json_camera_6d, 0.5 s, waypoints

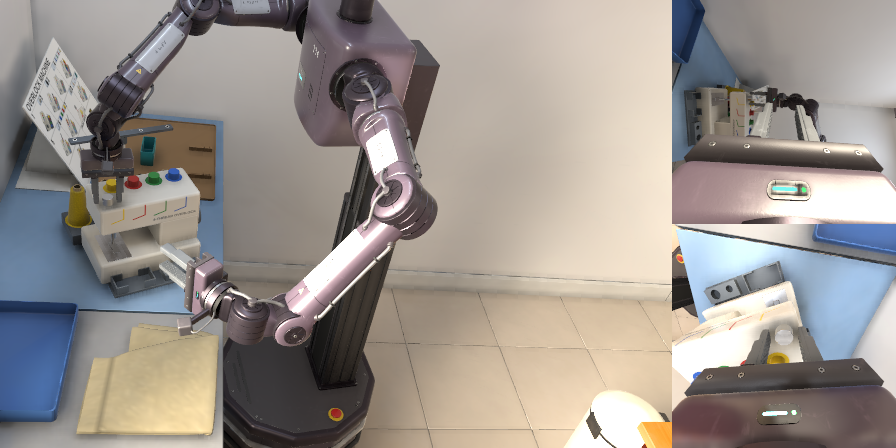R -531 -63 1643, -19 77 61, -92 8 -37, 40. L -312 64 1311, -77 -50 41, 18 -78 -60, 32. Base. Camera 1282, 18 -77 -61
{"right": {"position": [-0.531, -0.063, 1.643], "rotation": [0.334, 0.636, -0.696, -0.924, 0.076, -0.375], "gripper": 0.040}, "left": {"position": [-0.312, 0.064, 1.311], "rotation": [-0.617, 0.388, -0.684, 0.181, -0.777, -0.603], "gripper": 0.032}, "base": [0.000, 0.000, 0.000]}

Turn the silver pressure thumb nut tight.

{"right": {"position": [-0.531, -0.062, 1.642], "rotation": [0.723, 0.529, -0.444, -0.666, 0.364, -0.651], "gripper": 0.003}, "left": {"position": [-0.312, 0.064, 1.311], "rotation": [-0.617, 0.386, -0.686, 0.183, -0.777, -0.602], "gripper": 0.032}, "base": [0.000, 0.000, 0.000]}
